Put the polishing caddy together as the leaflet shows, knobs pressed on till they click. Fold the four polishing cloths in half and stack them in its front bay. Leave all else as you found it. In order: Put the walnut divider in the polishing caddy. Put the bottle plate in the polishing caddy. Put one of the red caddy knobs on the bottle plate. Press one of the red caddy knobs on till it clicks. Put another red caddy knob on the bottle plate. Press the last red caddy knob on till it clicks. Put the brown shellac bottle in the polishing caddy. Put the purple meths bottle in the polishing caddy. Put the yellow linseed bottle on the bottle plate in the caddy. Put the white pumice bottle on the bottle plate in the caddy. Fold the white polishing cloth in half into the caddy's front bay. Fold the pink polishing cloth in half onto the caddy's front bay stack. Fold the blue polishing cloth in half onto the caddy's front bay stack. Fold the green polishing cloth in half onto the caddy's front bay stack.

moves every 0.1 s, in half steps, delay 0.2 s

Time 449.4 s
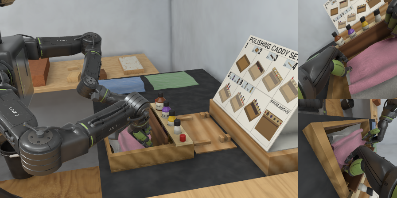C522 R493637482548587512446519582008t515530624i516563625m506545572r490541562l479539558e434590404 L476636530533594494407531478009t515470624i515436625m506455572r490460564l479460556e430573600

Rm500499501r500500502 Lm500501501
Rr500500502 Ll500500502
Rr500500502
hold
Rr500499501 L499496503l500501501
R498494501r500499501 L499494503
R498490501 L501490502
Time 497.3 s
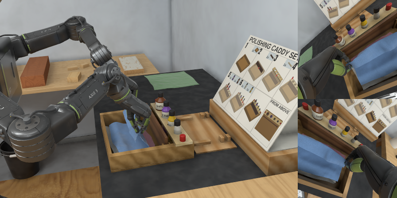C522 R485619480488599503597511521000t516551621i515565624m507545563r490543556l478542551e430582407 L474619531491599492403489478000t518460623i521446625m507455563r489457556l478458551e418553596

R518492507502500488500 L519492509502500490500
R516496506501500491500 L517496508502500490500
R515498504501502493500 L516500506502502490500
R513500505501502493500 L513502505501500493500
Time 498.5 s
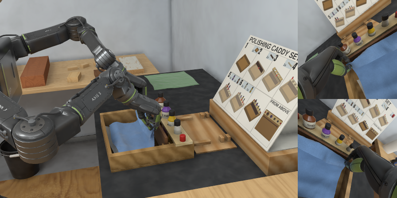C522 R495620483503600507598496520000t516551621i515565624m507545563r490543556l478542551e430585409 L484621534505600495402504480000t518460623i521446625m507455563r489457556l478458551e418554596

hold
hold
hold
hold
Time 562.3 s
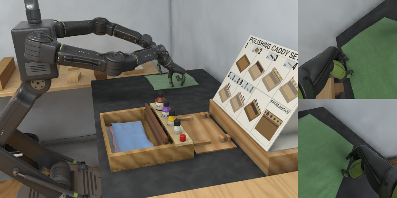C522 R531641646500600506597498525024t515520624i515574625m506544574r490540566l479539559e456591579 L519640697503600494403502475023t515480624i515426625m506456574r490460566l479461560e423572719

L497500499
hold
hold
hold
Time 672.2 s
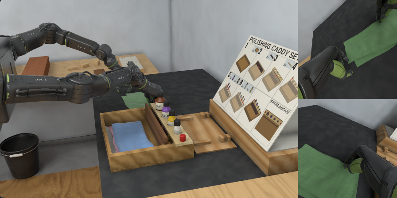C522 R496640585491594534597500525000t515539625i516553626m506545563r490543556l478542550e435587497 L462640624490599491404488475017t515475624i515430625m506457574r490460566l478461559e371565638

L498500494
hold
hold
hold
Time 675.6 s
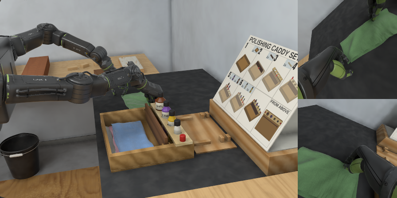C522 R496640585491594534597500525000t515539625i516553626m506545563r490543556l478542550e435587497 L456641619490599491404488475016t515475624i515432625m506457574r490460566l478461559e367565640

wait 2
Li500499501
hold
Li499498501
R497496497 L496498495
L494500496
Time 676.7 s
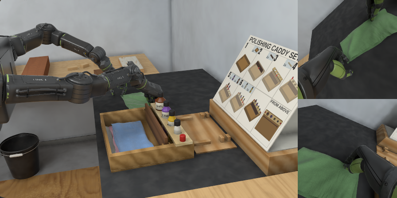C522 R496640585491594534597500525000t515539625i516553626m506545563r490543556l478542550e436587497 L455641618490599492404489475017t515476624i515430626m506457574r490460566l478461559e366565640

R496496500 L489500496
R495496498 L489500496i501503499
R495496498 L491500495
L491498495i500503500
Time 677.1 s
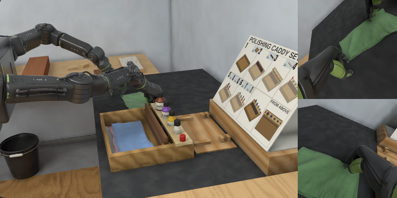C522 R496640586491594534597500525000t515539625i516553626m506545563r490543556l478542550e435587497 L453641618490599492404489475018t515476624i515429625m506457574r490460566l478461559e365565640

R497498499 Li500503500
L494498496
L497498497
Li500502500
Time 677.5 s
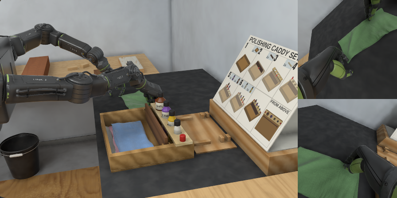C522 R495640586491594534597500525000t515539625i516553626m506545563r490543556l478542550e435587498 L452641617490599492404488475017t515476624i515430625m506457574r490460566l478461559e364566641

hold
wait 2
L497494497
L497492497
L498490496499500503500i500501500
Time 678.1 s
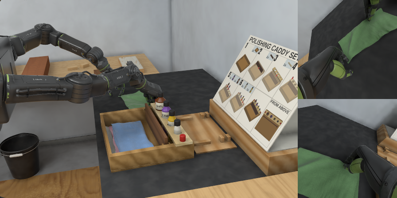C522 R495640586491594534597500525000t515539625i516553626m506545563r490543556l478542550e435587498 L452641617490599492404488475017t515476624i515431625m506457574r490460566l478461559e364566641

L501488497i500499500
L504488498
L506488499
R497496497 L511488500
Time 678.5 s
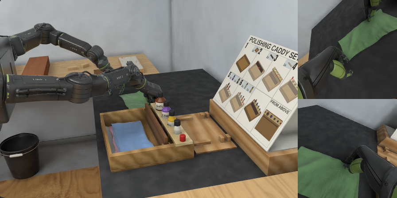C522 R495640586491594534597500525000t515539625i516553626m506545563r490543556l478542550e435587498 L452639617489599491404487475017t515476624i515431625m506457574r490460566l478461559e364565641

L517486499
L524486501
L532488504
L537490506501500502500
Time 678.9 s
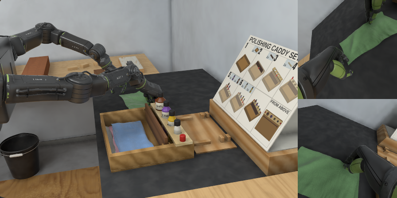C522 R495640586491594534597500525000t515539625i516553626m506545563r490543556l478542550e435587498 L456637617489599491404487475017t515476624i515431625m506457574r490460566l478461559e367564640

L544492505
L550492505
L553494506
L553496506500500500500
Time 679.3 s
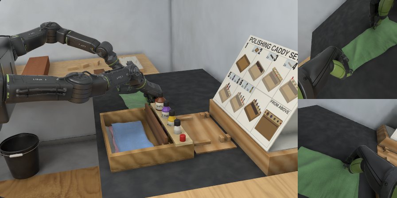C522 R495640586491594534597500525000t515539625i516553626m506545563r490543556l478542550e435587498 L465636619487599491404486476017t515476624i515431625m506457574r490460566l478461559e376564637

L550498505
L547498504500500500500e547500473
L539500505
L535500505
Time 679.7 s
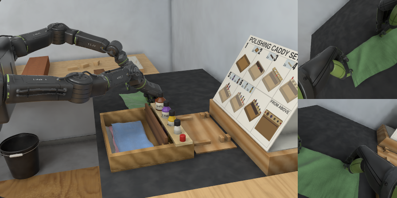C522 R495640586491594534597500525000t515539625i516553626m506545563r490543556l478542550e435587497 L477636621487599490404485476017t515476624i515431625m506457574r490460566l478461559e386564632

L525504502500500500500
L518504501
L511504500
L508504499
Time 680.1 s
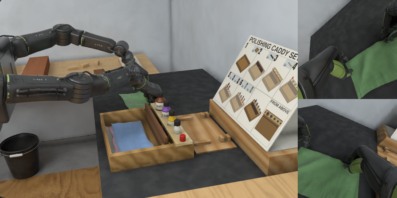C522 R495640586491594534597500525000t515539625i516553626m506545563r490543556l478542550e435587497 L483637622486599490404484476017t515476624i515431625m506457574r490460566l478461559e392566628

L504506498501500502500
L499508498
L497506497
L497504497
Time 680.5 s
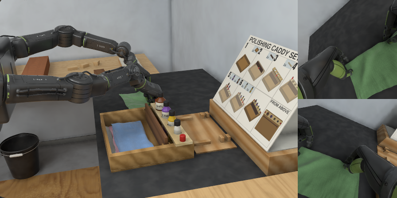C522 R495640586491594534597500525000t515539625i516553626m506545563r490543556l478542550e435587497 L484639622485598490404483476017t515476624i515431625m506457574r490460566l478461559e394567627

L497504497
L497502497
L497500497
hold
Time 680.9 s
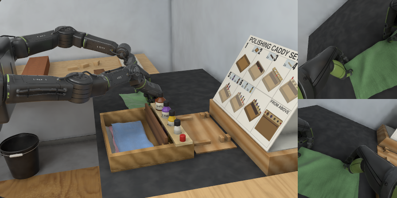C522 R495640586491594534597500525000t515539625i516553626m506545563r490543556l478542550e435587497 L484640622486598490404484476017t515476624i515431625m506457574r490460566l478461559e394568627

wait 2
L497500499t501495500i500504500
L499502498
Lt500495500i500505500
Lt500496500i500505500
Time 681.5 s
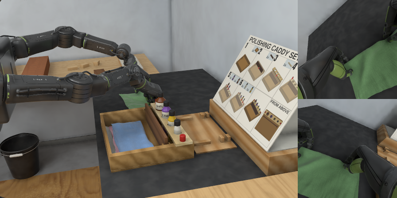C522 R495640586491594534597500525000t515539625i516553626m506545563r490543556l478542550e435587497 L484641622486598490404484476014t515473624i515433625m506457574r490460566l478461559e394568627

Lt500496500i500505500
L499498498t500496500i500505500
L501498497t500496500i501506500
L501498497t500496500i501506500
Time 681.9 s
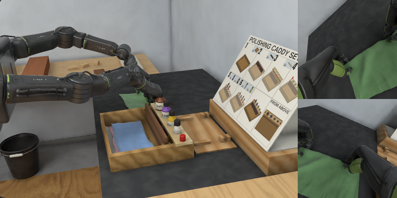C522 R495640586491594534597500525000t515539625i516553626m506545563r490543556l478542550e435587497 L484641622486599490404484476006t515468624i515438626m506457574r490460566l478461559e394568626

L501498497t500495500i501506500
Lt500495500i501506500
L499498498t500495500i501506500
L500498500t500495500i501507499
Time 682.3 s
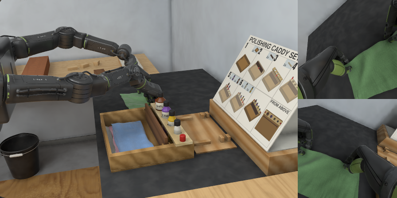C522 R495640586491594534597500525000t515539625i516553626m506545563r490543556l478542550e435587497 L485641622486598490404484476000t515463625i516444626m506457574r490460566l478461559e395568626

L502496499t500493500i501507498
L502496499t500494499i500504499
Lt500491497i501508497m500500499r500500499
L501498497t501487495i502514495m500500497r500500497l501500498
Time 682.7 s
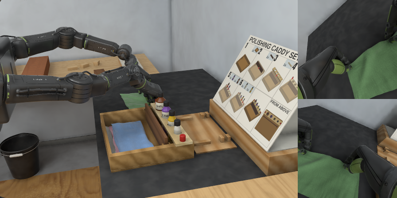C522 R495640586491594534597500525000t515539625i516553626m506545563r490543556l478542550e435587497 L485641622486598490404484476000t515461626i517446626m506457574r490460566l478461559e395569626

Lt501485494i502515494
Lm500500497r500500497l501499497
Lt501485495m500500497r500500497
L499496498m500500497l500500498
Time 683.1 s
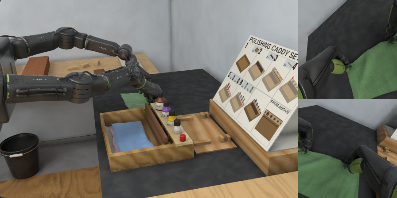C522 R495640586491594534597500525000t515539625i516553626m506545563r490543556l478542550e435587497 L486641622486598490404484476000t515461625i516447626m506457572r490460563l479461558e395569625

Lm500500497r500500497l500500498
Lm500500497l500500498
Lm500500497r500500497l500499498
Lm500500497l500499498
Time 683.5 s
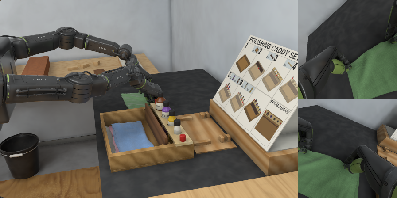C522 R495640586491594534597500525000t515539625i516553626m506545563r490543556l478542550e435587497 L486641622486598490404484476000t515461625i516447626m506457568r491460560l479460555e396569625

Lm500500497r499499498l500499498
Lm500499498l500499498
hold
Lm500499499r500499499l500499499
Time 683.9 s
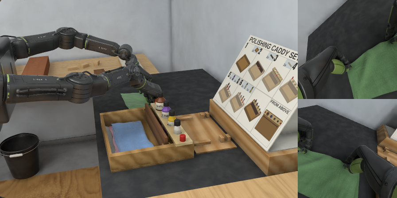C522 R495640586491594534597500525000t515539625i516553626m506545563r490543556l478542550e435587497 L486641622486598490404484476000t515461625i516447626m506456564r490459557l479459552e396569625

hold
Lr500498499
hold
Rt501507497i501494497m500499503r500499502l500499501 L498496496501500497500
Rt501495499i500506500m500498507r500499504l501499503 L499494498
Rt501486500i499515500m500499506r500496507l501498507 L499494498501500497500
Rt500484500i498516500m500500508r500498508l501499505 L499492498500500496500
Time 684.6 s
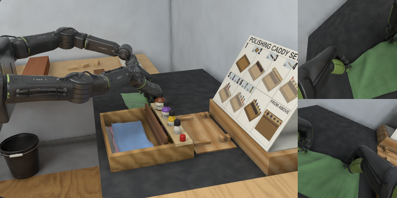C522 R495640586491594534597500525000t515539625i516554626m506544564r490543557l478541551e435587497 L486641622487599490404485476000t515461625i516447626m506455563r490457556l478458551e395569625

Rt500489500i499511500r500499505 L498492496502500495500
R498496494t500496500m500499503r500501503l500500502 L499492498502500495500
R501496491498500501500m500500501 L499492498
R502496488r500500501l500500502 L499492498501500497500
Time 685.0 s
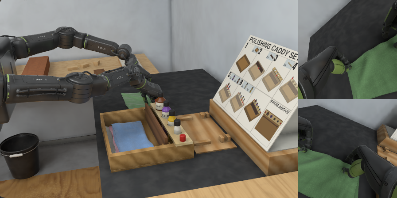C522 R495640586491594534597500525017t515524624i515569626m506544573r490540565l479540557e435587497 L487640622490599491404488476000t515461625i516447626m506455563r490457556l478458551e394568626

R501496487496500502500 L498494496500500496500
R503496481494500502500 L498494496500500496500
R503496481l500499501
R503496477496500500500 L497496499
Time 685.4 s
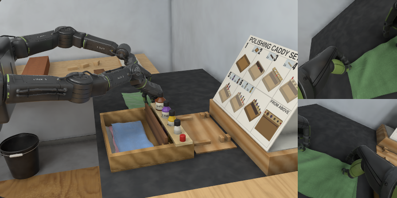C522 R497640584490594532597502525018t515524625i515570626m507544574r490540566l479540559e436586497 L487639622492599491404490476000t515461625i516447626m506455563r490457556l478458551e393568627

R504496474496500500500
R503496472496500502500
R502498473494500502500
R501498476
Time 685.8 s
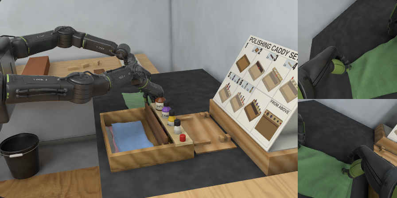C522 R498640579490595528597503525018t515524625i515570626m507544574r490540566l478539560e438586493 L487639622493599492403491476000t515461625i516447626m506455563r490457556l478458551e393568627

R500498480496500502500
R499500483496500502500
R497500488494500502500
R497500493
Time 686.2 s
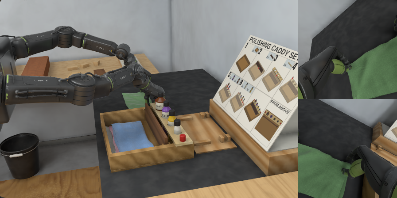C522 R499640575489596525597505525018t515524625i515570626m507544574r490540566l478539560e439586491 L487639622493599492403491476000t515461625i516447626m506455563r490457556l478458551e393568627

R496498495496500502500
hold
R497498497
hold
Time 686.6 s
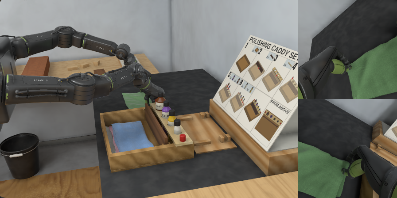C522 R499641574487597522597507524018t515524625i515570626m507544574r490540566l478539560e439586492 L487639623493599492403491476000t515461625i516447626m506455563r490457556l478458551e393568627

hold
hold
R496500502t500506500i500494500
R495504504
Rt500506500i500494500
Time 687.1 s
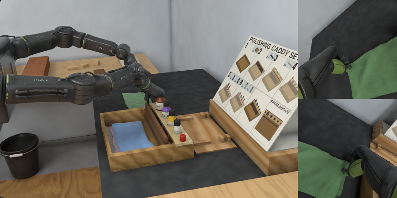C522 R499641574487597522597507524016t515525625i515568626m507544574r490540566l478539560e438586493 L487639622493599492403491476000t515461625i516447626m506455563r490457556l478458551e393568627

R497502499t500505500i501493500
R499502498t500504500i501493500
Rt500505500i501492500
R497502499t500505500i501491499
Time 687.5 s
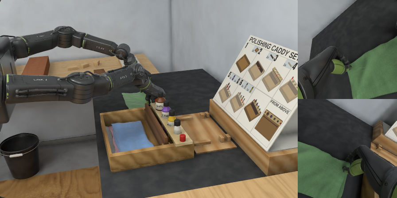C522 R499641575488597522597507524006t515532625i516562626m507544574r490540566l478539560e437586494 L487639622493599492403491476000t515461625i516447626m506455563r490457556l478458551e393568627

Rt499505500i501490499
R497502497498500501500t499505500i501491499
R497502497t500506500i501491498
Rt500507500i501491498
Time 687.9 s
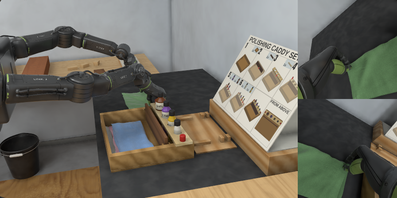C522 R500641575488597522597507524000t515537625i516556627m507544574r490540566l478539560e437585496 L487639622493599492403491476000t515461625i516447626m506455563r490457556l478458551e393568627

R498502496t501507499i501495499
Rt501510496i501492497m500500499r500500499l501500499
R501504497t502514495i502487496m500500497r500500497l501500497
Rt502516494i502487495
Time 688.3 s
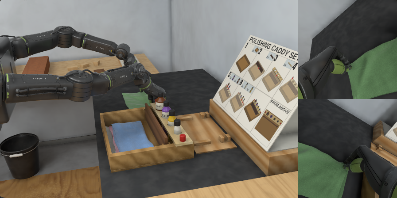C522 R500641575488597521597507524000t514537626i517552626m507544574r490540566l479539560e436585497 L487639622493599492403491476000t515461625i516447626m506455563r490457556l478458551e393568627

R500502496t501518494i502487495m500500497r500500497l501500497
R500502496m500500497r500500497l501501497
Rt501517495m500500497r500500497
Rm500500497r500500497l500500498
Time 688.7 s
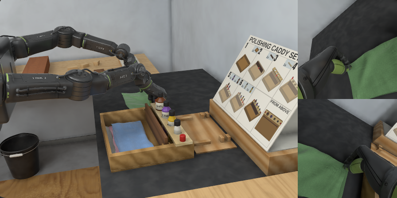C522 R500641576487597521597507524000t515538625i517551625m507544570r490540562l479539556e435585498 L487639622493599492403491476000t515461625i516447626m506455563r490457556l478458551e393568627

R498502496m500500497r500500497l500500498
Rm500500497l500500498
Rm500500497r500501498l500501498
hold
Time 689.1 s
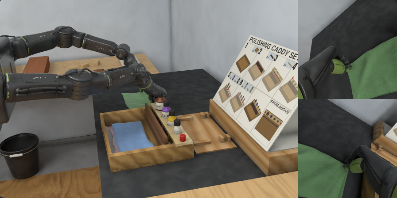C522 R501641576487597521597507524000t515538626i517551626m507544566r490540559l479540553e435585499 L487639622493599492403491476000t515461625i516447626m506455563r490457556l478458551e393568627

Rm500501498r499501499l500501499
Rr499501499l500501499
hold
Rr500501499l500501499
Rr500501499
Rr500502499
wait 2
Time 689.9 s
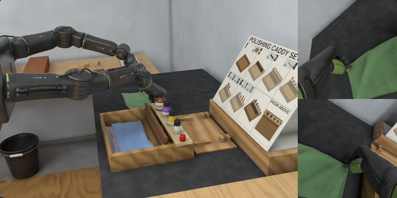C522 R501641576487597521597507524000t515538626i517551626m507545563r490543556l478542551e435584499 L487639622493599492403491476000t515461625i516447626m506455563r490457556l478458551e393568627

R498500496
R498496496
R497494497
R496492495
R496488495
R496486495
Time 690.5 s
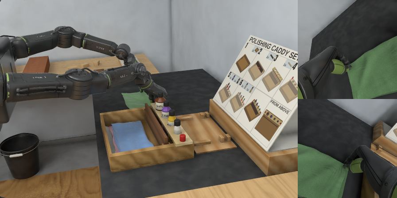C522 R501641576487597521597507524000t515538626i517551626m507545563r490543556l478542551e435584498 L487639622493599492403491476000t515461625i516447626m506455563r490457556l478458551e393568627

R494486496
R496486495
R496486495
R494486496
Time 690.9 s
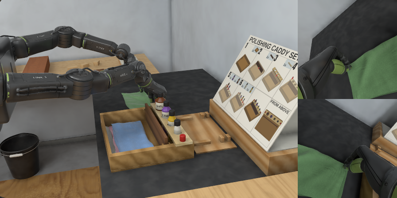C522 R500639576488597521597507524000t515538626i517551626m507545563r490543556l478542551e436584497 L487639622493599492403491476000t515461625i516447626m506455563r490457556l478458551e393568627

R496488495
R496490495
hold
R497496497
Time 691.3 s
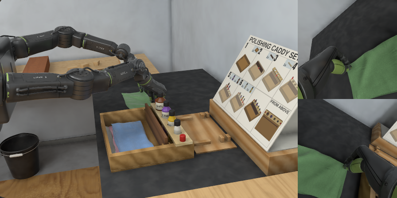C522 R500637576488597521597507524000t515538626i517551626m507545563r490543556l478542551e437583496 L487639622493599492403491476000t515461625i516447626m506455563r490457556l478458551e393568627

hold
hold
hold
R496494495 L497494497
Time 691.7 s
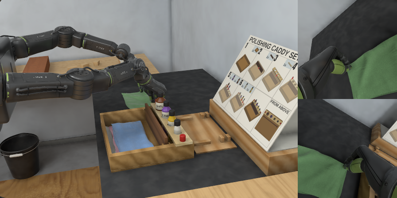C522 R500636576488597521597507524000t515538626i517551626m507545563r490543556l478542551e437583496 L487639623493599492403491476000t515461625i516447626m506455563r490457556l478458551e393568627

R493492494e505492496 L496490495
R493490494 L494486496502500499500
R491488495 L492484497
R489486496 L491484495
R489486496499500498500 L491484493499500498500
